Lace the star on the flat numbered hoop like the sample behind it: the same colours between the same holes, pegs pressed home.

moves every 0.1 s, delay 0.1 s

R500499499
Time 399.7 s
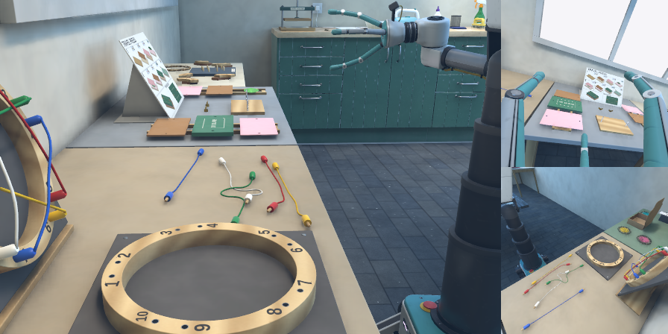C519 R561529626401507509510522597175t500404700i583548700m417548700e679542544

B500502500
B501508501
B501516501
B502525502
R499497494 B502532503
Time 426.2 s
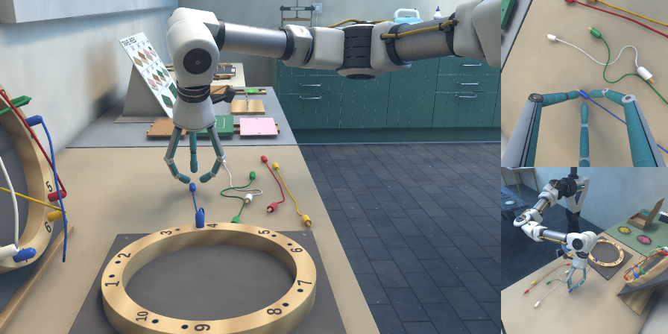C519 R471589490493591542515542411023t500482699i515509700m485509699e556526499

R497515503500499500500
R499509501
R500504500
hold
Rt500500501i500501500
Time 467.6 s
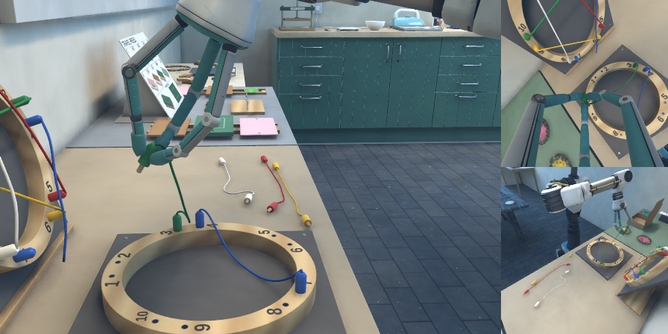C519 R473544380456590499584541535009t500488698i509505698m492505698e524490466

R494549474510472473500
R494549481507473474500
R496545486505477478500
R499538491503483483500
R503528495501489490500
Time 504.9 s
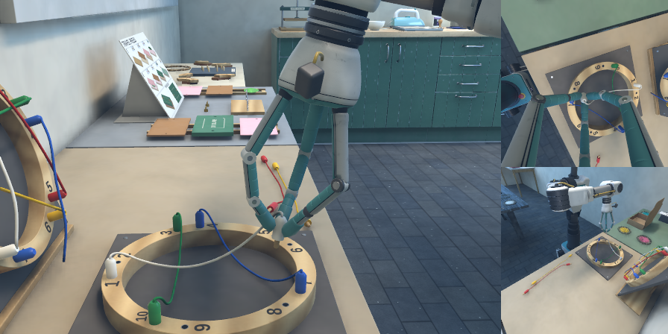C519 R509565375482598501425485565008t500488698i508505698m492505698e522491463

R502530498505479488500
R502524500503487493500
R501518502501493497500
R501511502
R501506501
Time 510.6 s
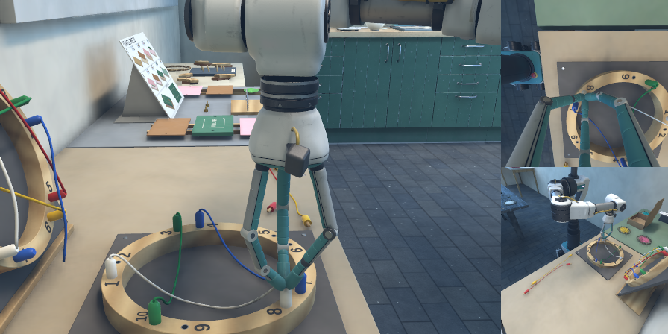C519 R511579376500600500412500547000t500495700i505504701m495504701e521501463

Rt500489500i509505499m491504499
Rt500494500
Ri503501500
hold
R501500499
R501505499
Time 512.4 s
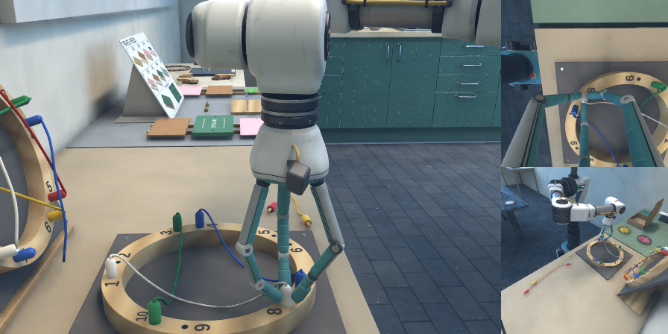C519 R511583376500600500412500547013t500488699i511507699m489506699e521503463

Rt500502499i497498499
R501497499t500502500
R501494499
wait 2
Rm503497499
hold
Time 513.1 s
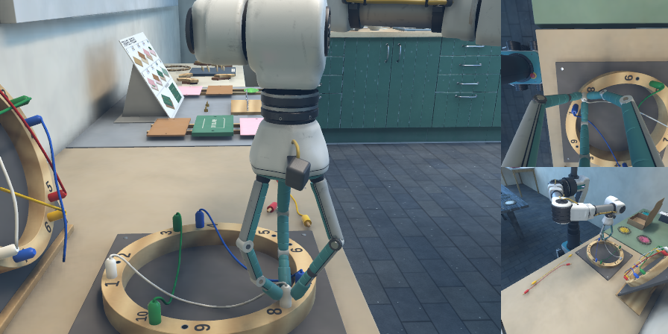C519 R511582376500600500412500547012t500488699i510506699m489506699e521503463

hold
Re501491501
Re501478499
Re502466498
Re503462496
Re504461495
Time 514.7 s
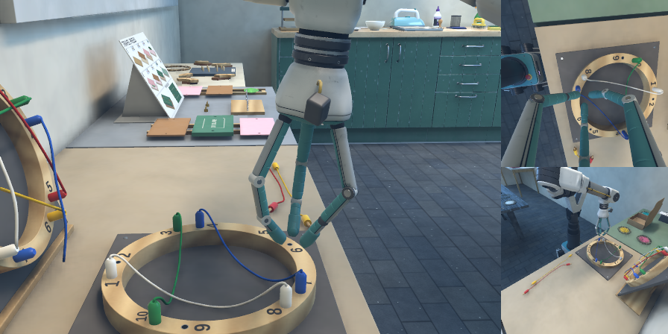C519 R514568386486599500421488560021t500483699i514508699m486508699e533466467

R515489563493526520500e560503564
R512493551493521516500e552513555
R508497535495515510500e538516541
R504499521496510505500
R502499516497507503500
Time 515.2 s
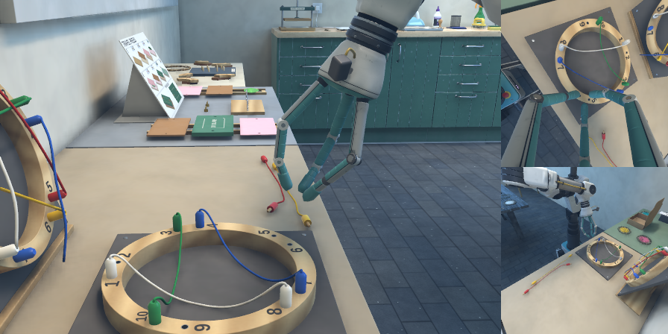C519 R517564409461592499449480583022t500482699i515509699m485509699e556467492

R503499515497506503500e524515521
R504499516497506503500e526512519
R503500514497506503500e527494511
R503499515497506503500e533471502
R501498521495508502500e543489514
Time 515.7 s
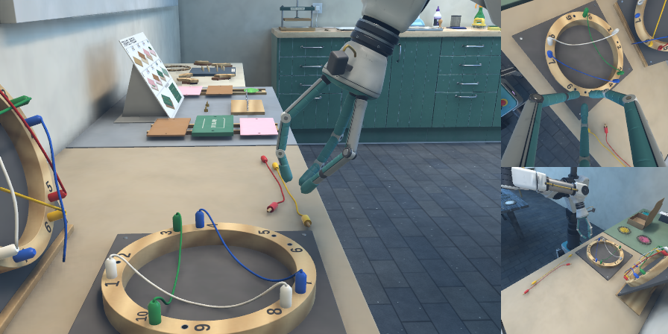C519 R518564417457590498458482589022t500482699i515509699m485509699e566470500

R501498528493510502500e551537535
R502501534490512501500e558585548
R502502536490512502500e561610544
R503503535490513501500e560621529
R503504534490513499500e555615513
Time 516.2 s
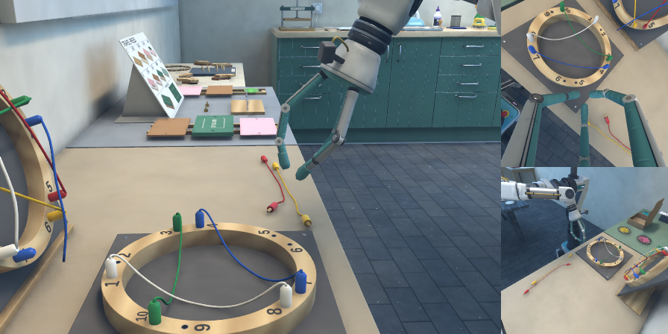C519 R518564432453588492475495597022t500482699i515509699m485509699e594498515

R502505534489513497500e551598499
R500506538488513496500e551574491
R497508547485516492500e552551491
R494512557481519488500e546527491
R489517561479520484500e532504496
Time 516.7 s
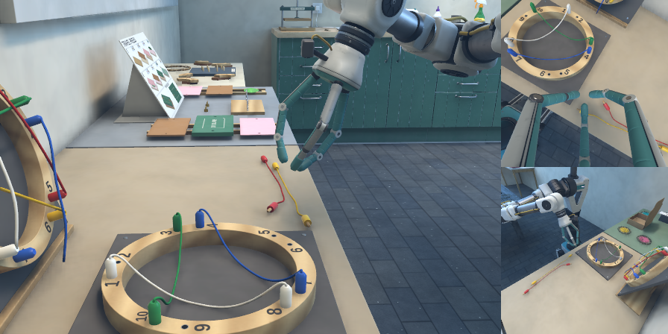C519 R518567448458589484495515599022t500482699i515509699m485509699e611527514

R486522559479520481500e515486502
R484527551481519480500e497472506
R483530542483517480500e484469507
R487530527488513485500e483473506
R492528515493508490500e486480504
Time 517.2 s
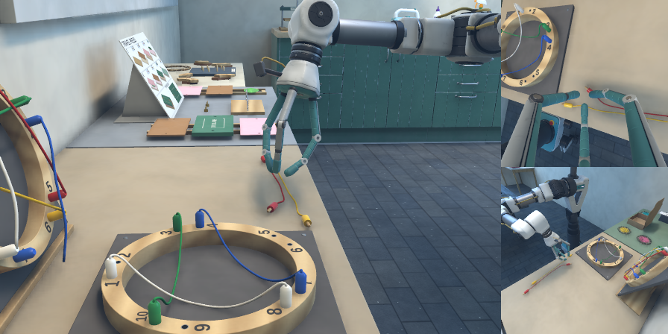C519 R513579471478591465531541586022t500482699i515509699m485509699e617521515

R498522504497504495500e492488502
R500514499e497493501
R502507497e500494501
hold
R501500498
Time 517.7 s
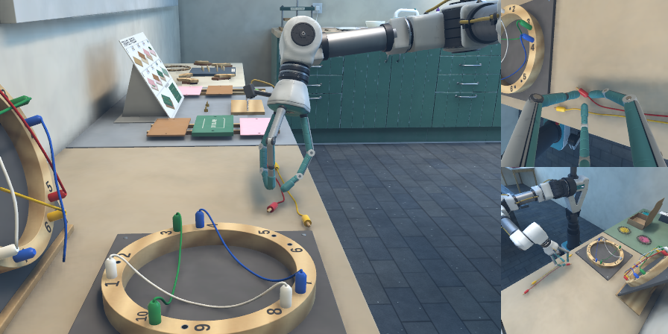C519 R512587473482591461538542582022t500482699i515509699m485509699e613515516

hold
hold
R501500498
R500507495
R500515492500501500500
R500518491
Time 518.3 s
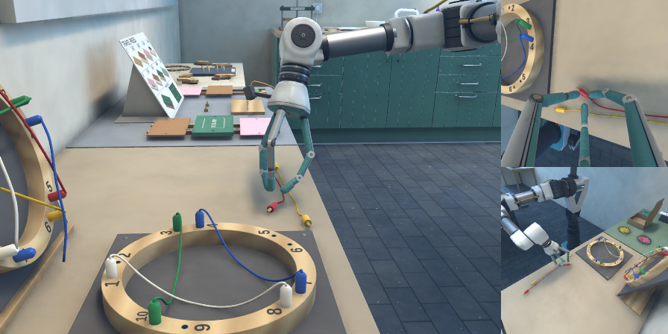C519 R512588472482591462538542582022t500482699i515509699m485509699e612515516

R500515493
R501509495e498495501
R501505497
hold
hold
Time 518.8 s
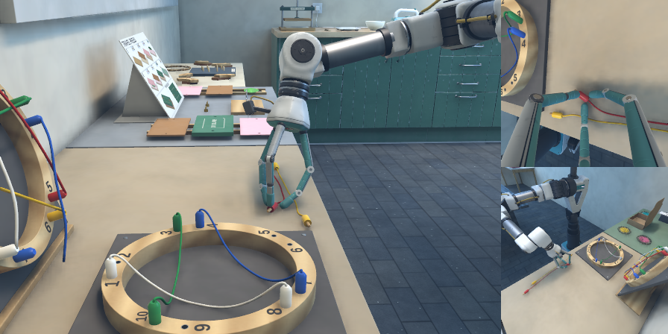C519 R511595469482591462539542582022t500482699i515509699m485509699e611513516

R500500498t500500501i501500501
R500500497m499501501
R499500496
R499500496
R500500496i501501500m498501500
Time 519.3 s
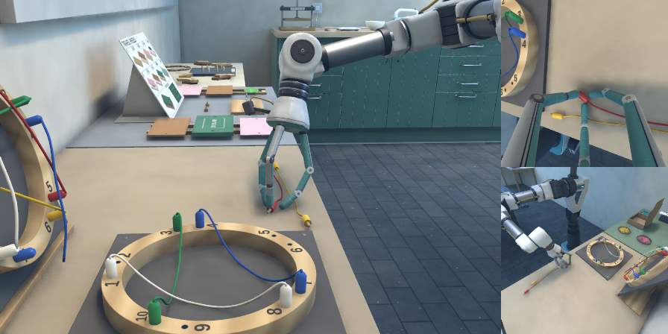C519 R511595469482591462539542582022t500482700i515508699m485509699e610512516

hold
hold
Rt500502500i498499501m501499501
Ri496498500m503498500
R501500499t500501499i496498500m504498500
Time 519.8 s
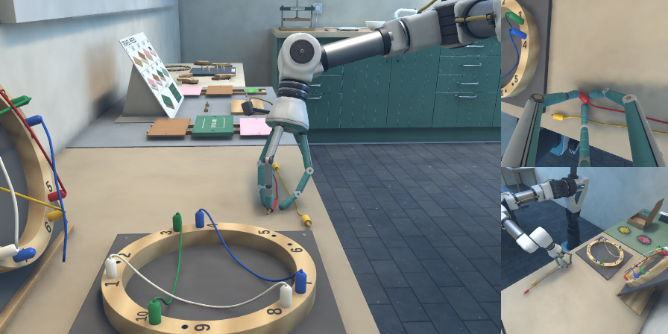C519 R511595468482591462539542582023t500482700i515508699m485509699e610512516

Rt500503499i499500500m501500500
Rt500505499i497499499m503499499
Rt500505499
R501499499
R501496500i498498499
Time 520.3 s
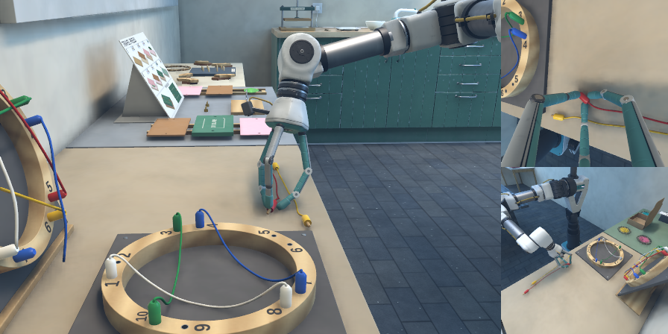C519 R511595468482591462539542582016t500484700i511507699m488507699e609512516

R502491500
R501484499
R501480498i496499499m503498499
R501482498t500502500i498499500
R501487499
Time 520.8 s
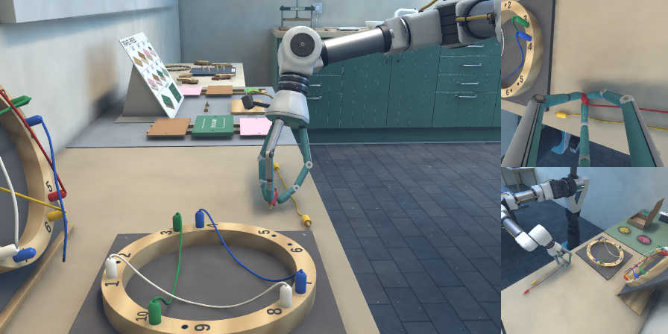C519 R511591468482591462539542582013t500487699i511506699m488507699e610512516

R501492499i498499499
Ri497499499
hold
R501498499
Rm502499499
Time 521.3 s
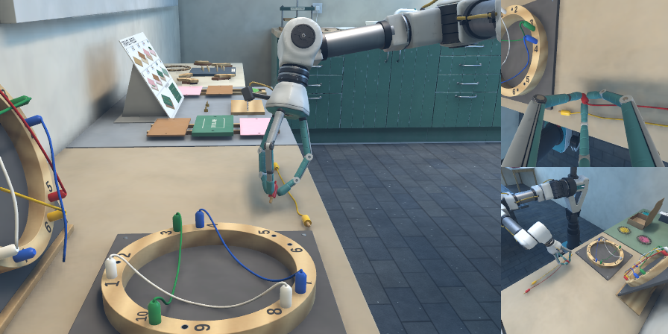C519 R511588468482591462539542582012t500488699i510506699m489506699e611512516

hold
hold
hold
hold
hold
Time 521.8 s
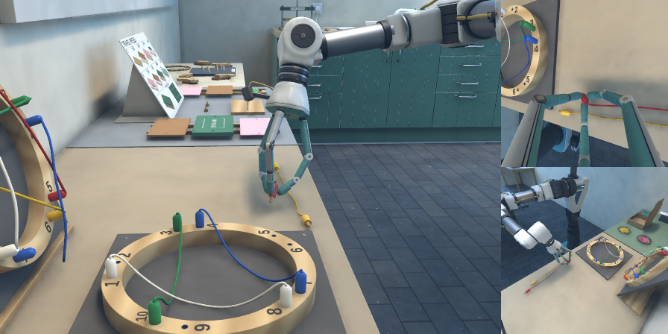C519 R511587468482591462539542582012t500488699i510506699m489506699e611512516

hold
hold
hold
Rm502500499
Ri497500499
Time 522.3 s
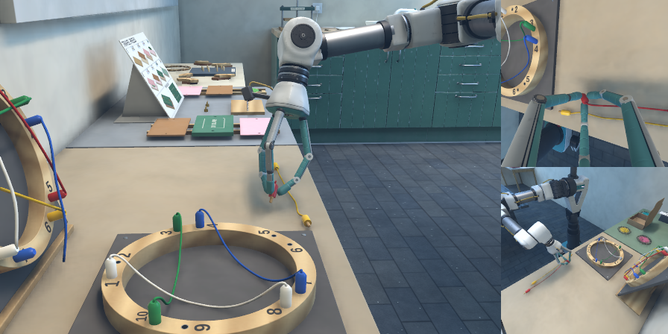C519 R511587468482591462539542582012t500488699i510506699m489506699e611512516

Rm503500500
hold
hold
Ri498499499
Rm503498499
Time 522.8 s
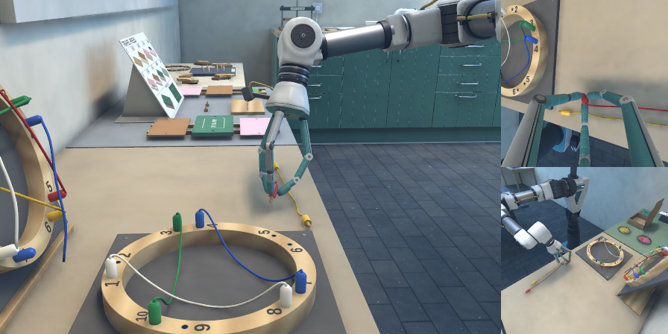C519 R511588468482591462539542582012t500488699i510506699m489507699e611512516

hold
hold
hold
hold
hold
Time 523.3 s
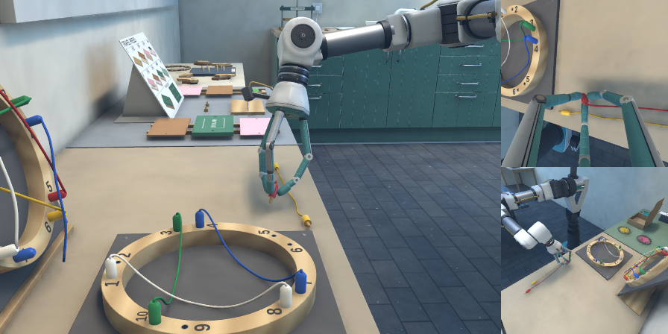C519 R511588468482591462539542582012t500488699i510506698m489507699e611512516

hold
hold
hold
hold
hold
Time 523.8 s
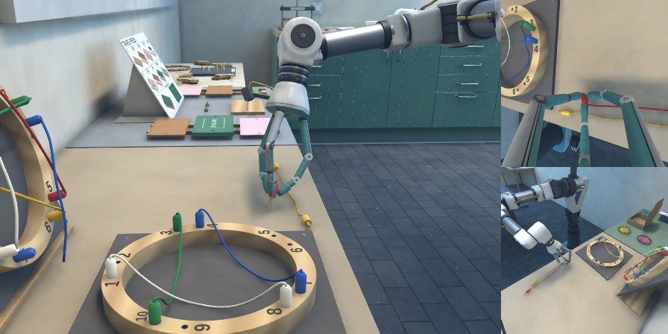C519 R511588468482591462539542582012t500488699i510506698m489507699e611512516

hold
hold
hold
hold
hold
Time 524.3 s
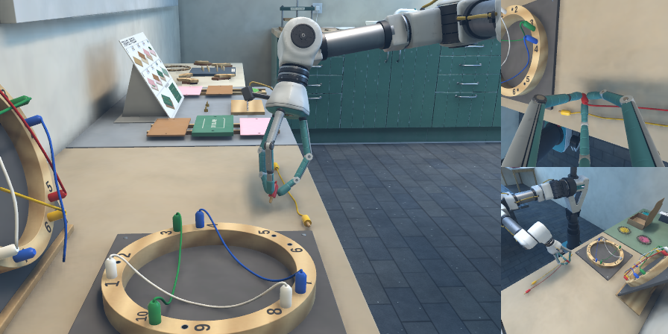C519 R511588468482591462539542582012t500488699i510506698m489507699e611512516

Ri499499500
hold
R501497499t500503499i496498499m505498498
R504488496502501501500t500507497i489495496m510494496
R509477491504502503500t500512495i483492493m516491493
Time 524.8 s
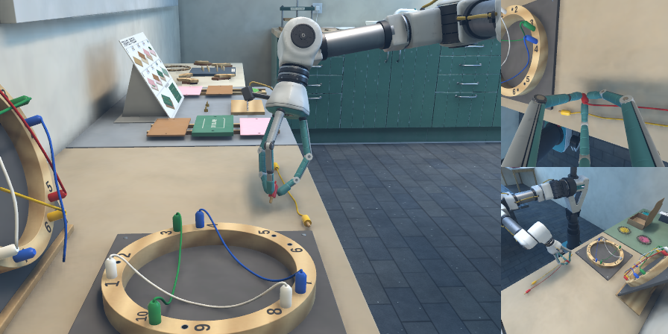C519 R511587468482591462539542582012t500488699i510506699m489507699e611512516

R515462481512506509500t500512495i483491493m517490493
R519453472520511515500e527511497
R519447461525514518500
R515449452525515516500
R506462446520514508500
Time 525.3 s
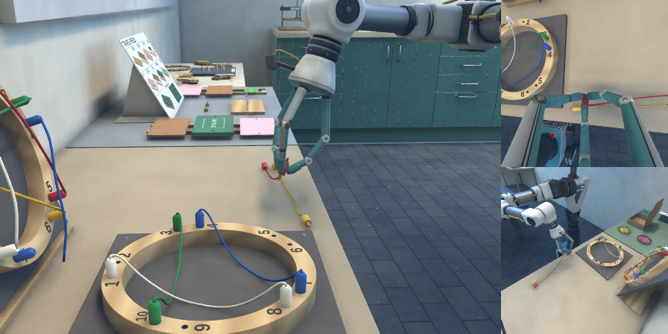C519 R516572461465592484543531585009t500490697i509505698m490506698e618515515

R498476443515512501500
R492487444510511493500
R487497446506510486500
R483506448503510480500
R479516451501510475500
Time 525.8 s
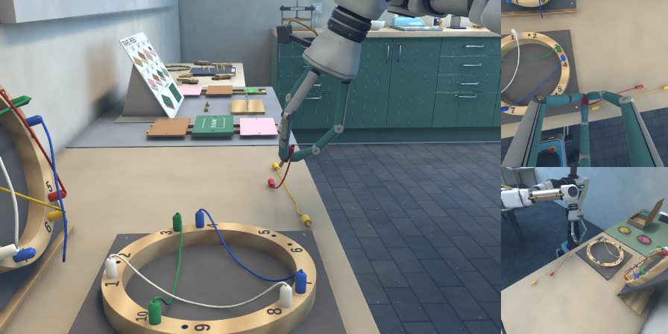C519 R515561439465593513558511581009t500490697i509505698m490506698e576495510

R478524457500509471500
R482527467499508473500
R488528479498506479500
R496523489498504488500t500510497i483492493m517490492
R501517495e494505495
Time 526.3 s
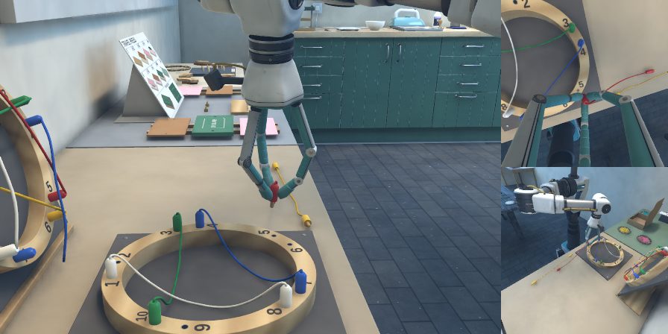C519 R508572422506599516567485572009t500490697i509505698m490506698e543492490

R503510497e499502499
R503505498
hold
hold
hold
